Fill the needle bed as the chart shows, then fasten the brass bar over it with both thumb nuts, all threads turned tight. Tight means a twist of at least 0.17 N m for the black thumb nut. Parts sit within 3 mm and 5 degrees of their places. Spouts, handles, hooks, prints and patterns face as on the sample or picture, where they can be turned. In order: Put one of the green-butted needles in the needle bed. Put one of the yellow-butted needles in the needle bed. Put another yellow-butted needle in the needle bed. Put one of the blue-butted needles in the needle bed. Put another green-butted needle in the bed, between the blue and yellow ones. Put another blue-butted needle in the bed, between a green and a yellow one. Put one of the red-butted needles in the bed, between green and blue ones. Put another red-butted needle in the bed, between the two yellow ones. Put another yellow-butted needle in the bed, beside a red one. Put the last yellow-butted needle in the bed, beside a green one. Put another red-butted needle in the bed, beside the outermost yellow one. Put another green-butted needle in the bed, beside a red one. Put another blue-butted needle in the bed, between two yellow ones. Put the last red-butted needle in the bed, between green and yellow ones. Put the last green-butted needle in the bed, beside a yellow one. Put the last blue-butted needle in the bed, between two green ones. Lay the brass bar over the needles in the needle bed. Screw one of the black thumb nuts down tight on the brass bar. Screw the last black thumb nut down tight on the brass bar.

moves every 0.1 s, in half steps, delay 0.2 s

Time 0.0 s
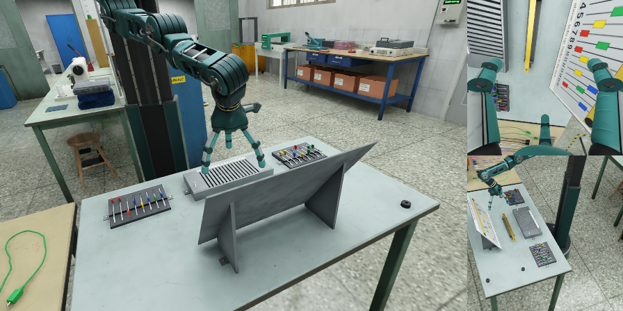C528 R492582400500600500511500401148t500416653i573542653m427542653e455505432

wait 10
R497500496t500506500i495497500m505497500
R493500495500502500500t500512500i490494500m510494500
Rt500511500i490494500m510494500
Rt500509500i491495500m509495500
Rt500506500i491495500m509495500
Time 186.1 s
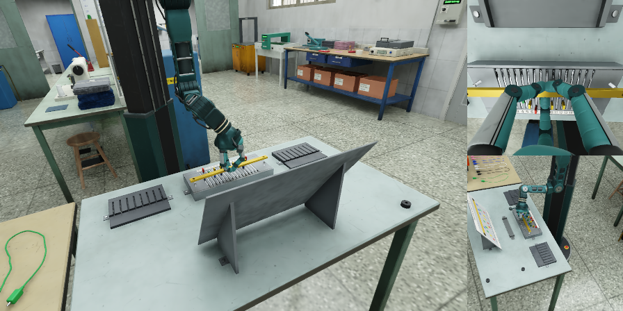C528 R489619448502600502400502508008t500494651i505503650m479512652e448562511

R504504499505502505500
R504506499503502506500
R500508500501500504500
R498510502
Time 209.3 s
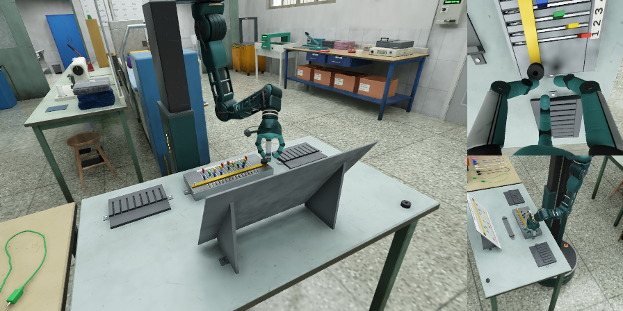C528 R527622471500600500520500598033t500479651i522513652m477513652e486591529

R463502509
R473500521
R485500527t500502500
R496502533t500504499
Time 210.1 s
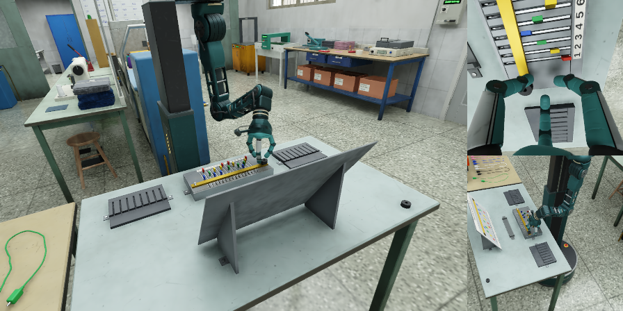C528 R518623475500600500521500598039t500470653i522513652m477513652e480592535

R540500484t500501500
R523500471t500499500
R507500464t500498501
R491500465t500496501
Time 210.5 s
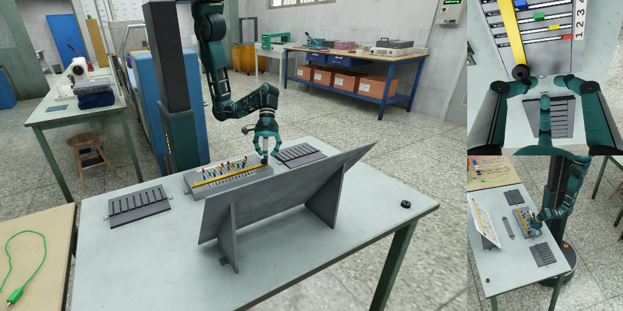C528 R526622477500600500521500598034t500477652i522513652m477513652e483592532

R480500471t500493502
R472500481t500493502
R463502489t500494502
R473502499
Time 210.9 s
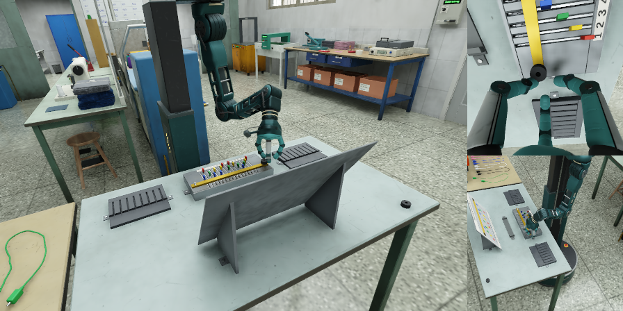C528 R527622470500600500520500598034t500477652i522513652m477513652e486591529

hold
R498500502t500502499
hold
Rt500504499
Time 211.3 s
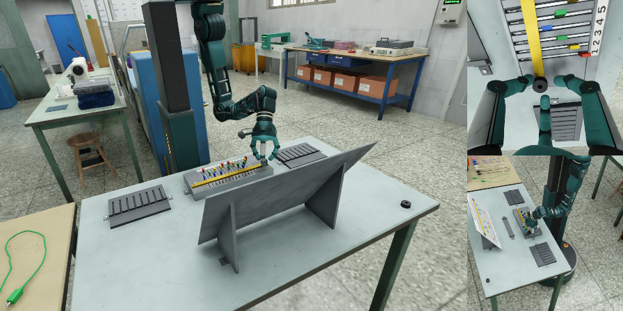C528 R522622468500600500520500598039t500470654i522513652m477513652e484591530

R500498502t500504499
R499496504t500504499
R490496510t500505499
R483498516
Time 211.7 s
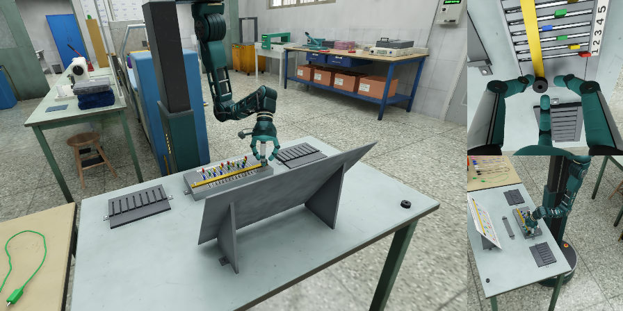C528 R522623468500600500521500598038t500471653i522513652m477513652e484591530

R482500526t500506498
R490500532t500508497
R503500536
R517500534t500508497
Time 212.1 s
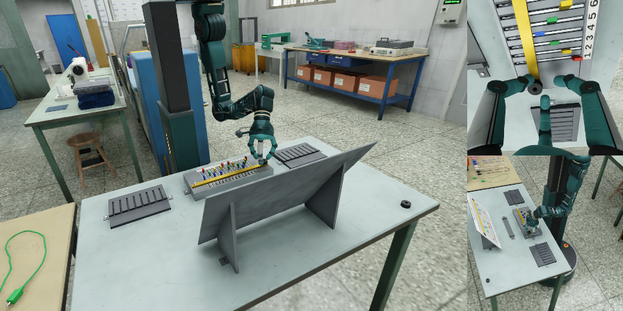C528 R519622471500600500521500598039t500470654i522513652m477513652e482592532

R529500523t500504499
R536500507t500499501
R535500489t500496501
R526500477t500496501
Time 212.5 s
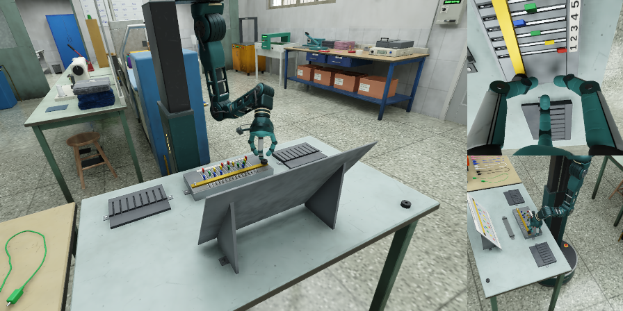C528 R521622477500600500521500598033t500478651i522513652m477513652e480592535

R512500469t500496501
R498500466t500495502
R484502468t500494502
R473502475t500492503
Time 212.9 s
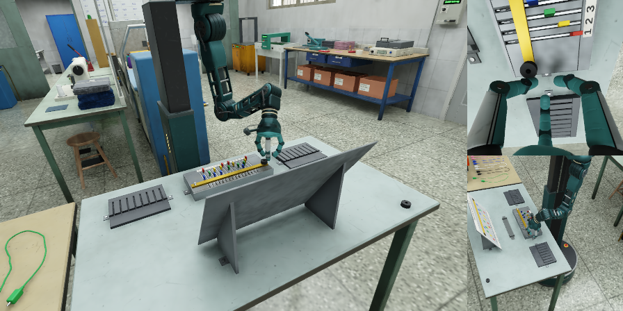C528 R527622474500600500520500598033t500478651i522513652m477513652e485591530

R463502487t500492503
R462502501
R470500514
R480500522t500501499
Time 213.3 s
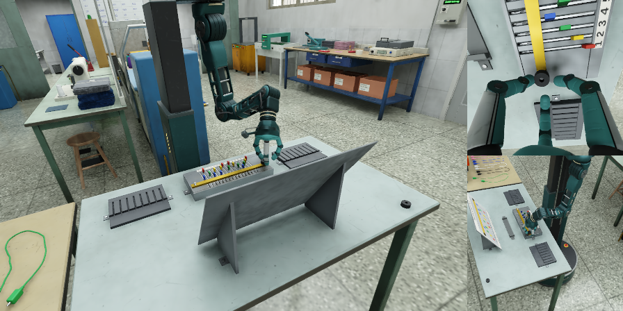C528 R524622468500600500520500598038t500470654i522513652m477513652e485591529

R489500529t500503499
R498502531t500505498
R510500533t500507498
R524500530t500508498
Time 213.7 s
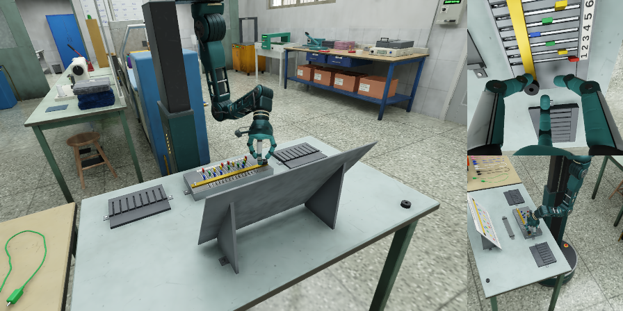C528 R519622472500600500521500598040t500467654i522513652m477513652e481592533

R539500515t500507498
R542500496
R533500480
R516500468t500498501
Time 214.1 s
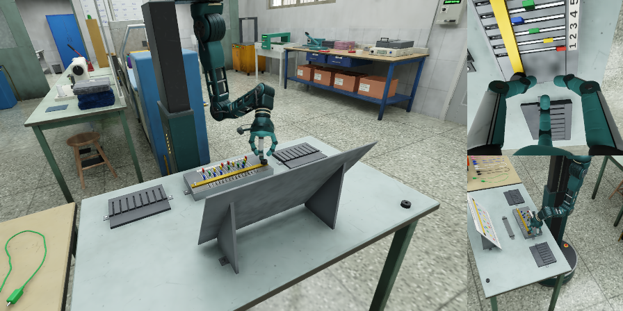C528 R522622478500600500521500598035t500475652i522513652m477513652e481592534

R500500467
R488500470t500494502
R477500474t500492503
R468500480t500490503
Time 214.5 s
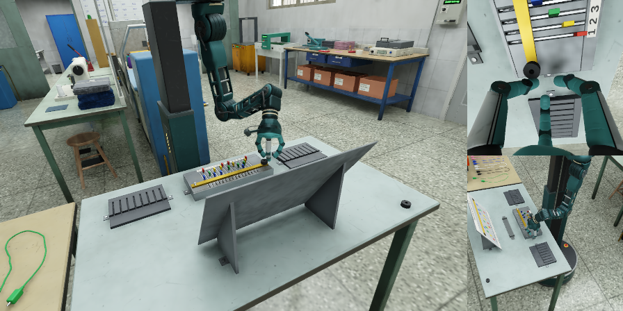C528 R527622473500600500520500598032t500480650i522513652m477513652e486591530

R458502494t500491503
R461502509
R473500521
R485500527t500502499
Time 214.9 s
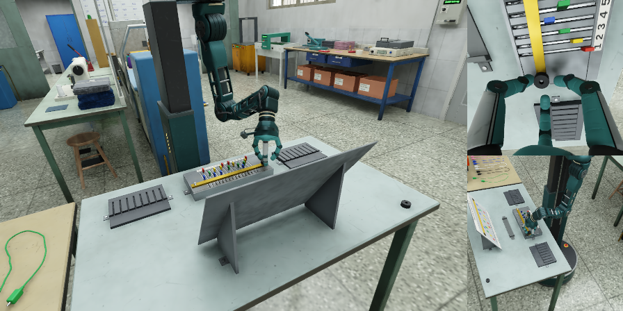C528 R523623468500600500520500598039t500469654i522513652m477513652e484591530

R497502529t500503499
R506500529t500506498
R520500529t500507498
R535500522t500508498
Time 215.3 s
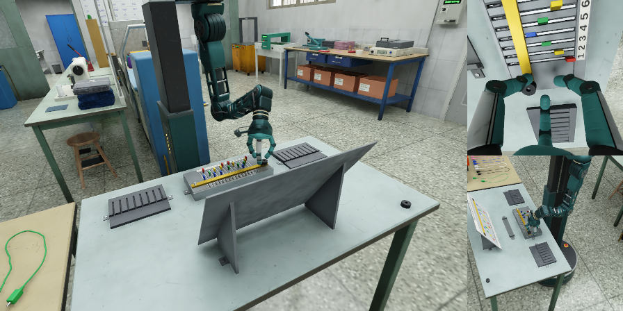C528 R518623473500600500521500598040t500467654i522513652m477513652e480592534

R543500504
R540500484t500503499
R523500471
R508500466t500499500
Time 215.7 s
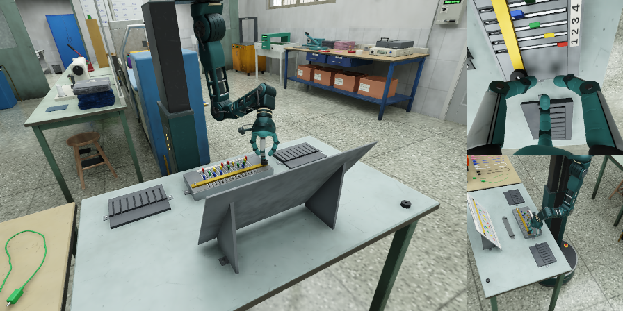C528 R524623478500600500521500598035t500476652i522513652m477513652e482592534

R492500467t500496501
R480500471t500494502
R472500479t500491503
R463500489t500490504
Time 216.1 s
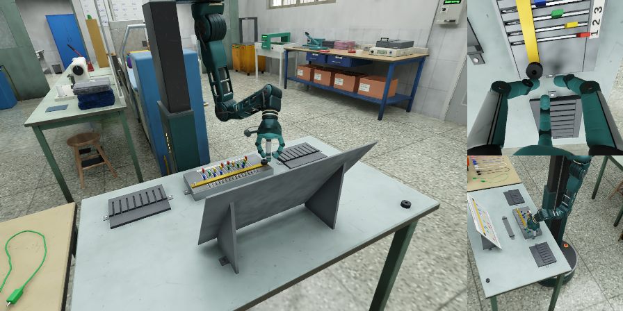C528 R527623472500600500520500598031t500481650i522513652m477513652e486591530

R467502498t500494502
hold
R497500505t500501500
Rt500502499
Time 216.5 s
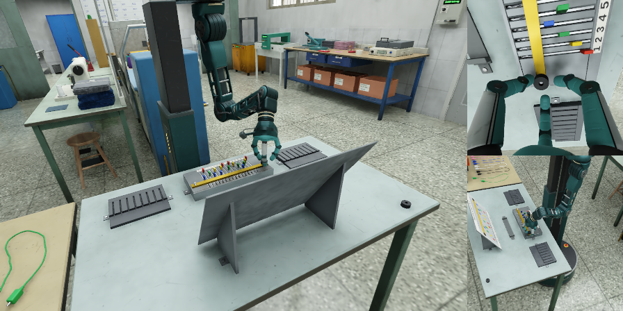C528 R522623468500600500520500598039t500470654i522513652m477513652e484591530

Rt500504499
hold
R504500499t500505499
R513500495t500505498
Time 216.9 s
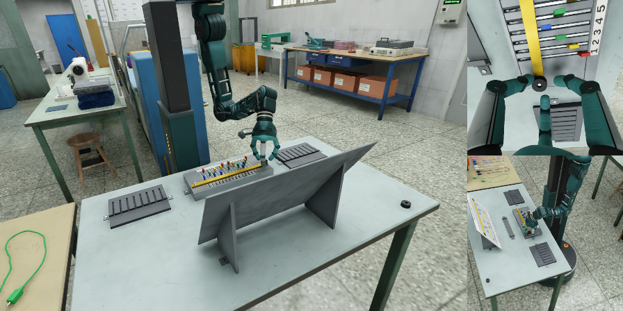C528 R522623469500600500521500598039t500470653i522513652m477513652e484591530

R514500497t500506498
R499500504
R486500511t500505499
R476500515
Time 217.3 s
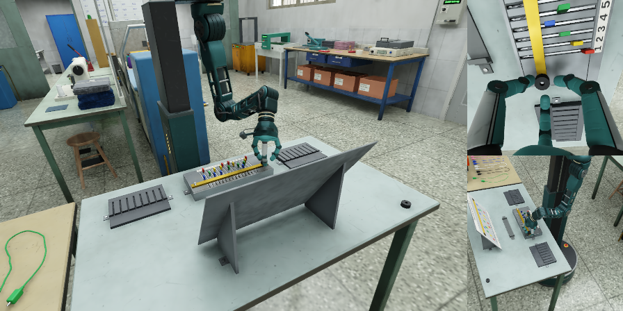C528 R523623468500600500521500598037t500472653i522513652m477513652e485591529

R475500521
R478500524t500508497
R482500522t500509497
R484500511t500509497
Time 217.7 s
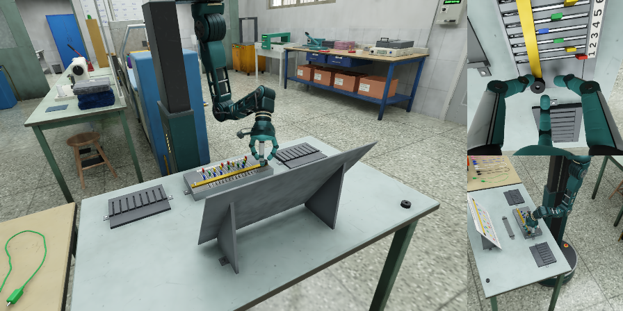C528 R520623470500600500520500598039t500470654i522513652m477513652e482592532

R491500494t500506498
R501500475t500500501
R516500468500484500500t500496501
R527500472500454500500t500495501
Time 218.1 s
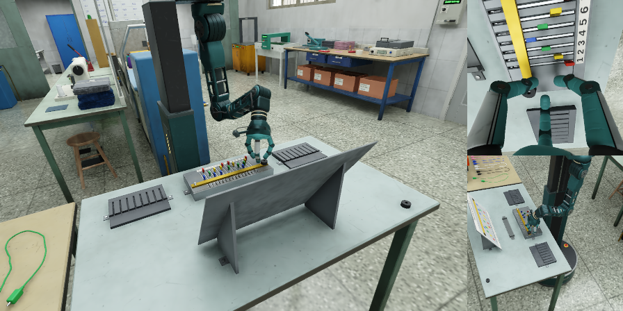C528 R517623472500600500521500598033t500479651i522513652m477513652e480592534

R523500483500432500500t500496501
R511500494500424500500
R502498500498440498500
R500498500498470498500
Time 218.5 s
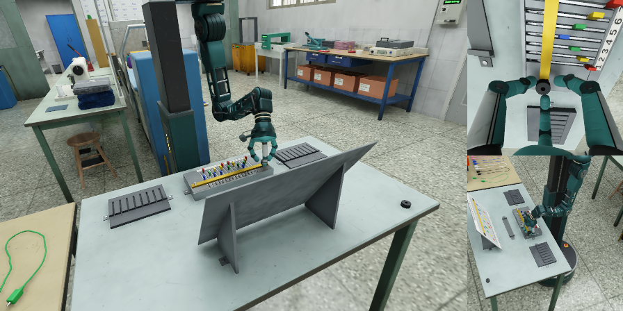C528 R521623466500600501492499600036t500474652i522513652m477513652e482592531

hold
hold
hold
hold
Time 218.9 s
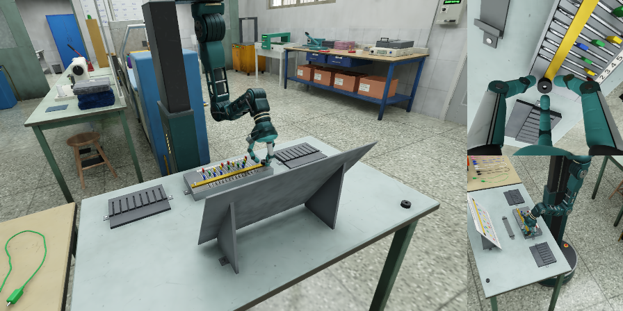C528 R521622466500600500465500594036t500473653i522513652m477513652e480592532

R498500500
hold
hold
hold
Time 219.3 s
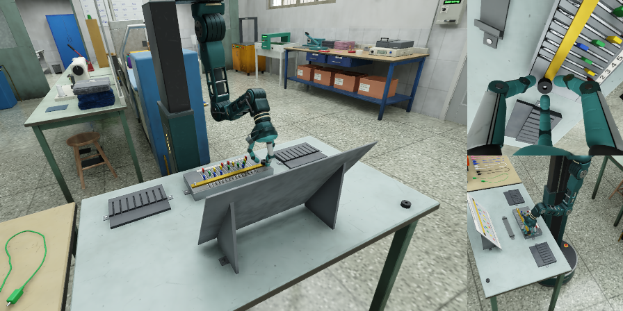C528 R521623466500600500466500594036t500473653i522513652m477513652e480592532

R498502502
hold
R500500500
hold
Rt500503500i498499500m502499500
Rt500505500i496498500m504498500
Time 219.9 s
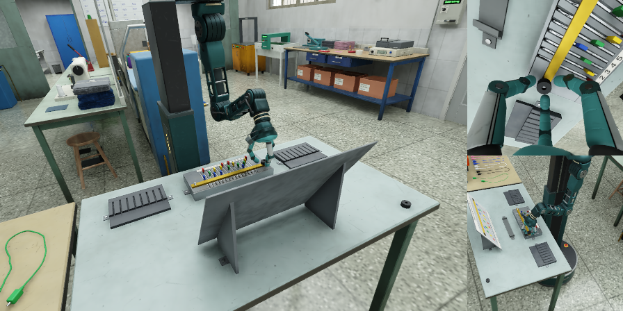C528 R521623466500600500466500594036t500473653i522513652m477513652e480592532

Rt500505500
Rt500505500i496498500m504498500
Rt500505500i496498500m504498500
Rt500501499i496498500m504498500
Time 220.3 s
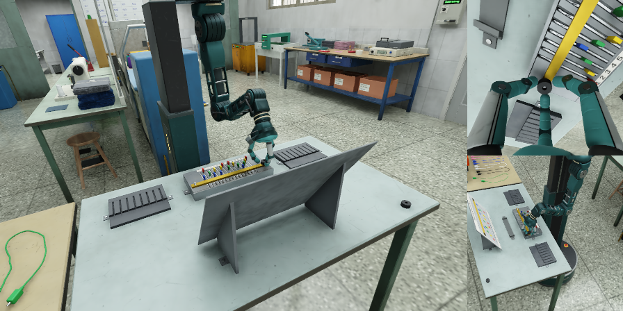C528 R521623466500600500466500594029t500478653i520511652m480511652e480592532

Rt500500499i496498500m504498500
Rt500507497i494497497m506497497
Rt500517493i483490490m517490490
Rt500526487i473484481m527484481
Rt500527485i471483478m529483478
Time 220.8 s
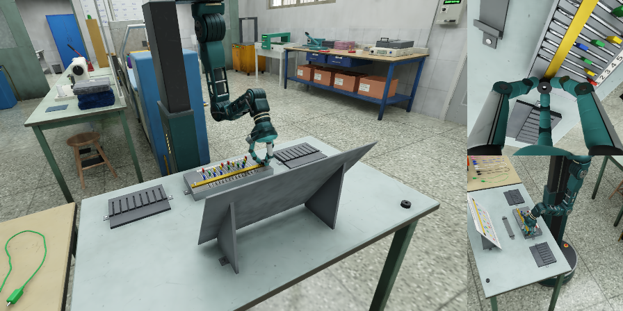C528 R521623466500600500466500594023t500480652i516509652m483510652e480592532

Ri472483479m529483479
R500496502
hold
R500496500500502500500
R500496500500514500500
R500496500500528500500
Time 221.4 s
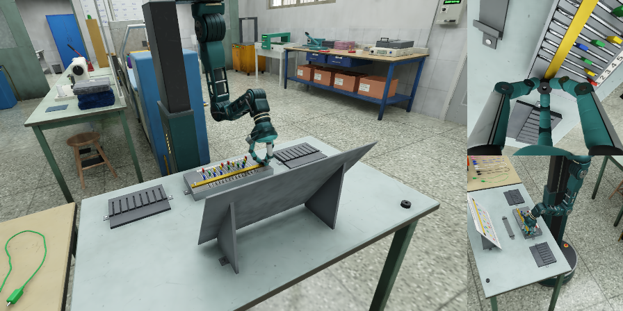C528 R521623466500600500466500594020t500481652i515509651m484509652e480592532

R500496500500536500500
R500496502500538500500
R500496502500540500500
R500498502500538500500
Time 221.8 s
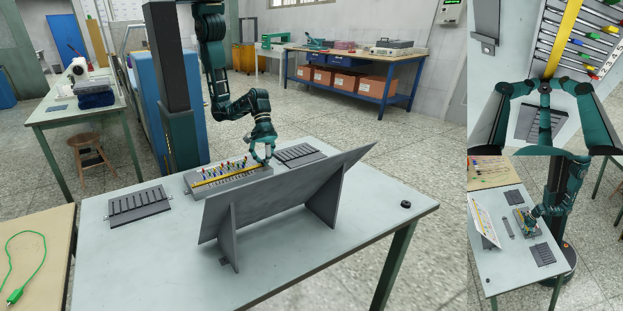C528 R521623466500600500482500598020t500482652i515509651m484509651e481592531

R498498502500528500500
R498496502500520500500
R500496502500516500500
R500498500500514500500
